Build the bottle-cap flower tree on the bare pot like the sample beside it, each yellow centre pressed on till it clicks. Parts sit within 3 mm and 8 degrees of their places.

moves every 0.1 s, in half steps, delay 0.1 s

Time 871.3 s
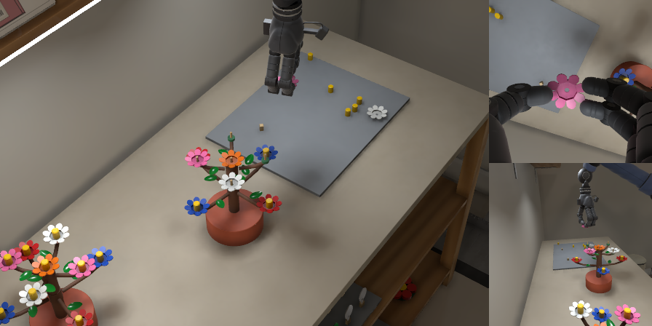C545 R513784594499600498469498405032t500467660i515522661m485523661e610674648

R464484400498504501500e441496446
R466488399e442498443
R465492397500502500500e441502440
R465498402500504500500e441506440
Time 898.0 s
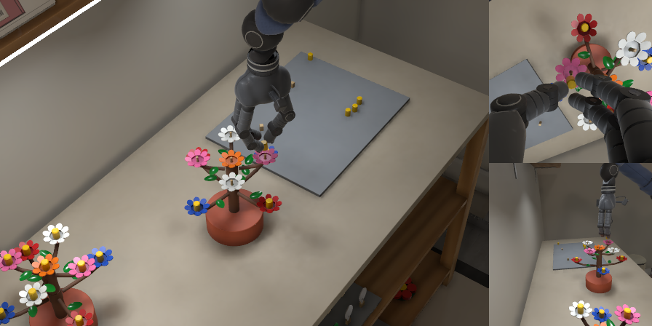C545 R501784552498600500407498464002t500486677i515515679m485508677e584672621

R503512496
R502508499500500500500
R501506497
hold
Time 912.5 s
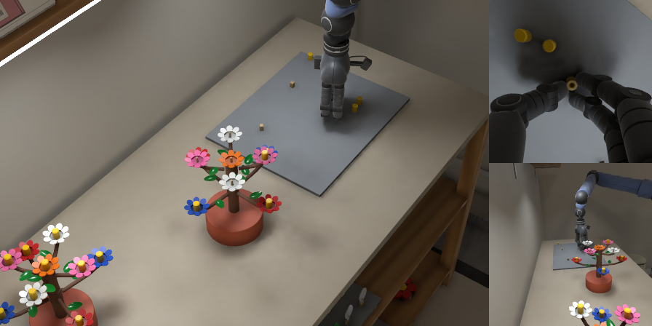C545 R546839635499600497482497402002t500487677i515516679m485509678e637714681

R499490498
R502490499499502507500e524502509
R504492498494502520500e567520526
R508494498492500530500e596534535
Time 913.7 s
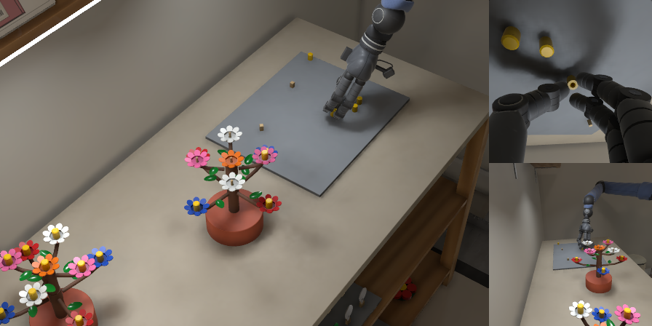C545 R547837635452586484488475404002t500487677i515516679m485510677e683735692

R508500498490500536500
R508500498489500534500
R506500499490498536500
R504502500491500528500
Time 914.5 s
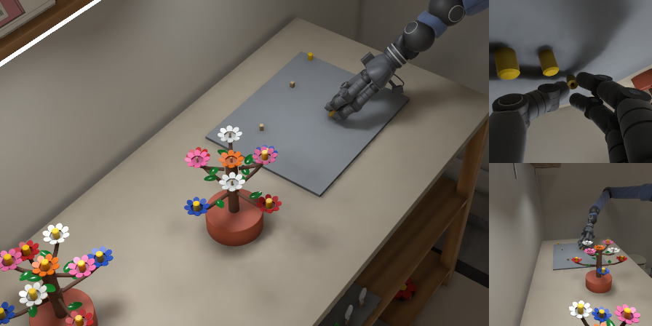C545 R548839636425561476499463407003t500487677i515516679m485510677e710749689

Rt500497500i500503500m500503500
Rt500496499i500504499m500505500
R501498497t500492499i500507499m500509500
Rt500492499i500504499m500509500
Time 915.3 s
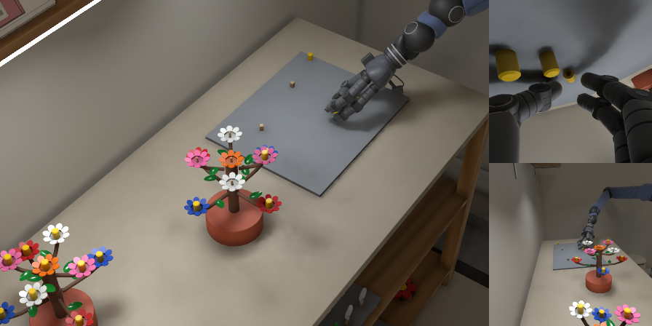C545 R548839636425561476500463407021t500477676i515523679m485520678e710749689

R501486497
R498478496504500494500
R496470495506498480500
R494466496510498469500
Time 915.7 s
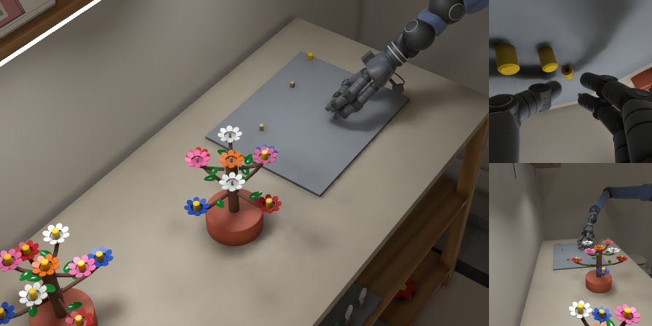C545 R548837636426563476499464407022t500477677i515522678m485522678e710749689

R495468498512500464500
R496470495512500464500
R496470495512500464500e405438505
R496474495512502464500
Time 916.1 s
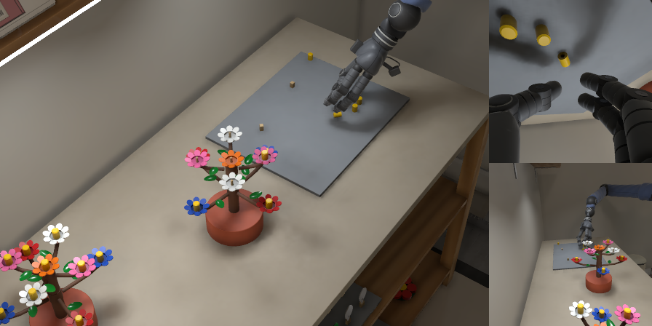C545 R547831635443580481492471405022t500477677i515522678m485522678e694740692

R495478498512502464500
R494484496512500464500
R494488496512500464500
R495492494512500464500
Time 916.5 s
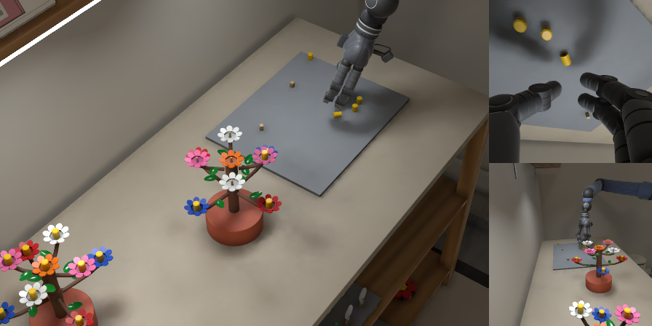C545 R546827635465593487485481403022t500477677i515522678m485522678e672727690

R496496495512500464500
R496496495511500466500
R496496495509500472500
R498496496507500481500
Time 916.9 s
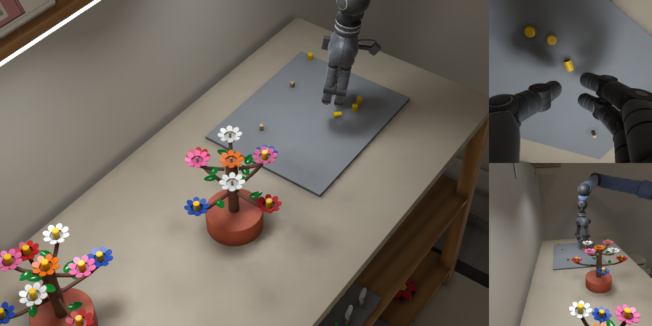C545 R546827635490599494482492402022t500477677i515522678m485522678e649716685

R501498497505500491500
R501498497503500496500
hold
hold
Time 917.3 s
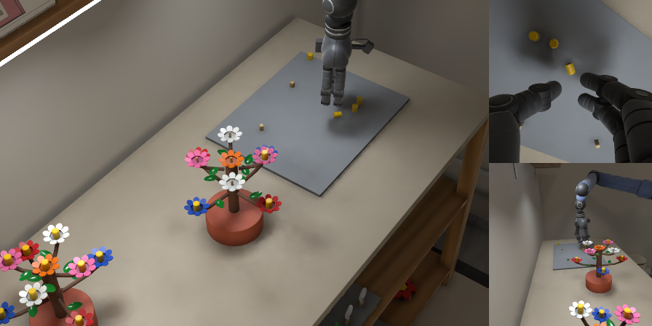C545 R546827635499600497481497402022t500477677i515522678m485522678e641713682

R501504497500502500500t500501500i500499500m500499500
R503512496
R503516496500506500500e496506502
R500514496500512500500
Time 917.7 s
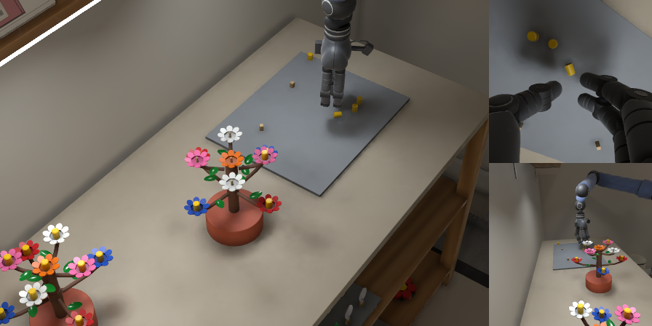C545 R546828635499600497481497402021t500477676i515521678m485521678e640714682

R500512496500510500500
R503512496
R501506497
hold
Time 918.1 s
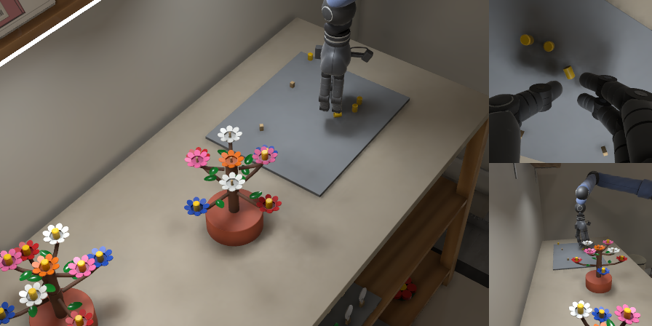C545 R546832635499600497475497403020t500478676i515521678m485521678e639715682

hold
hold
R501508497
R501522497
R502524499
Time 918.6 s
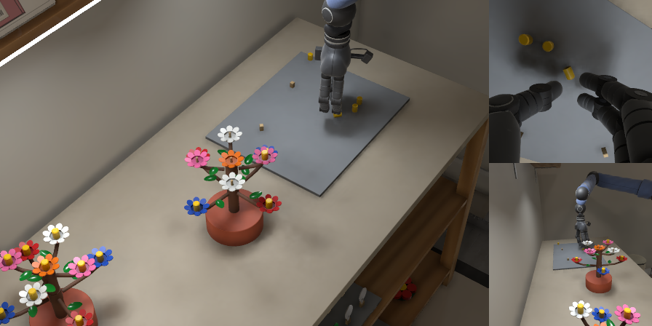C545 R546833635499600497475497403020t500478676i515521678m485521678e639716682

R502520499
R501512497
R501508497
R501504497
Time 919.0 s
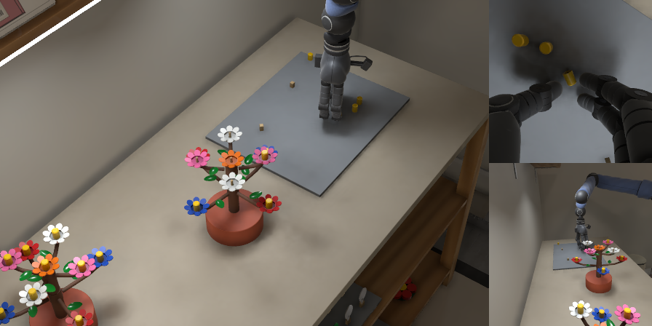C545 R546838635500600497475497403020t500478676i515521678m485521678e638719683

R501504497
R501502497
hold
Rt500504500i500495500m500495500
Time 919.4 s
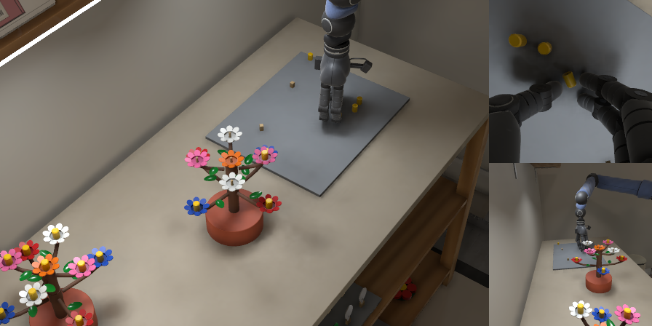C545 R546840635499600497475497403020t500478676i515521678m485521678e638719683

Ri500494500
Rt500505500m500494500
Rt500505500i500494499m500494499
Ri500494500m500494500
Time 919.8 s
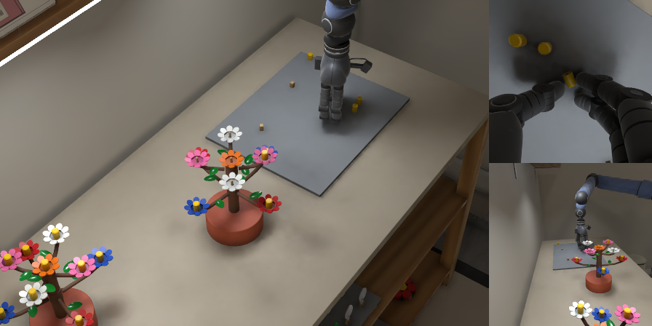C545 R546840635499600497475497403011t500482676i515516678m485516678e638719683

Rt500505500m500495500
Rt500505500i500495500m500495500
Rt500501500i500498499m500499500
Rt500501499i500497498m500499499
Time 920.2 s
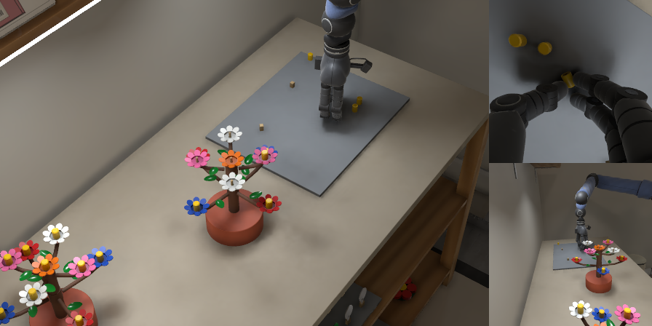C545 R546840635499600497475497403002t500486677i515512679m485510678e638719683

hold
R501498497
R501492497
R501488497
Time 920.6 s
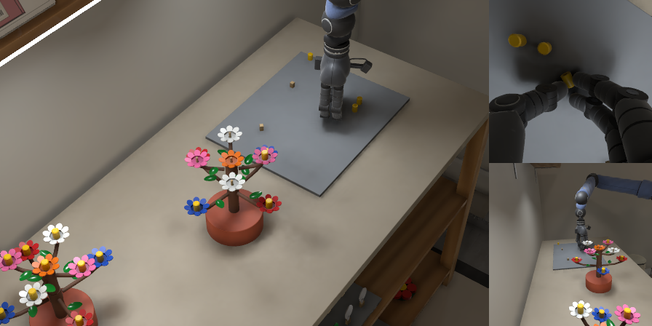C545 R546840635499600497475497403002t500485676i515512678m485509677e638719683

R501482497
R501478497
R502482499499500507500
R504490498497500512500e543508515
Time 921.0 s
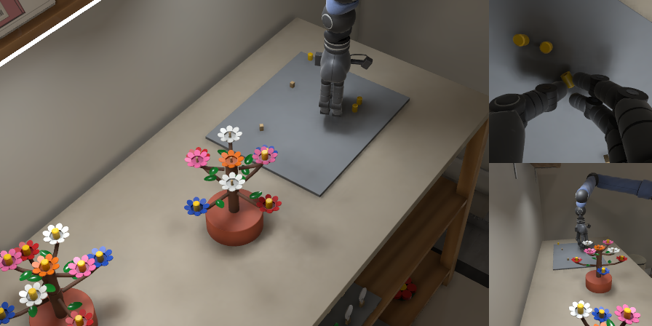C545 R545836635498600497475497403002t500485676i515512678m485509677e638718683

R506494499495500522500e565518520
R506494499494500529500
R508496498493500532500
R506496499493500532500
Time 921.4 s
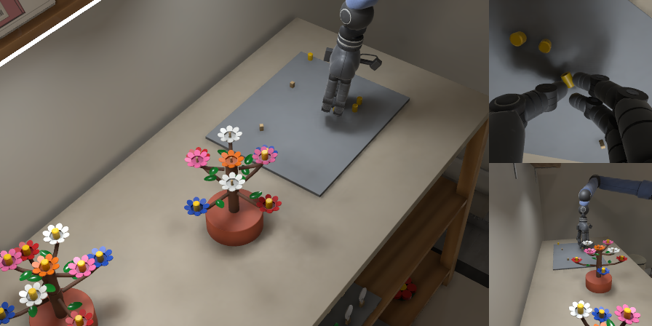C545 R546836635481598493476489404002t500485676i515512678m485509677e652722687

R506496499492500535500
R508498498492500535500
R508498498492500535500
R506498499492500535500
